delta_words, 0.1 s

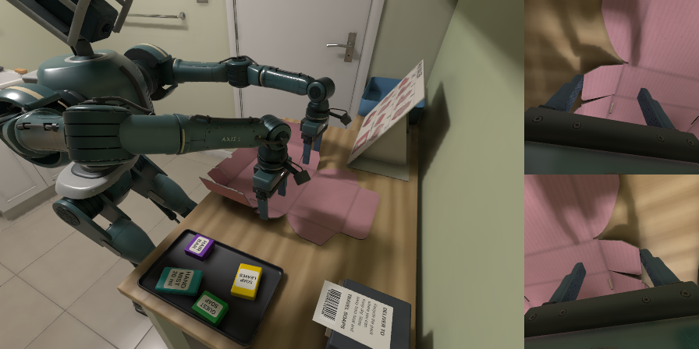R 22 461 482, 2 100 4, -52 4 -85, 85. L 155 457 707, -3 100 -5, -50 -6 -86, 85. Base. Camera 509, -1 61 79, 100 2 0

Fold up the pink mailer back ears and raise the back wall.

R left 1 down 5 near 2 tipaway 0 close 2 L right 1 down 7 away 2 tipaway 0 close 1 B500500500
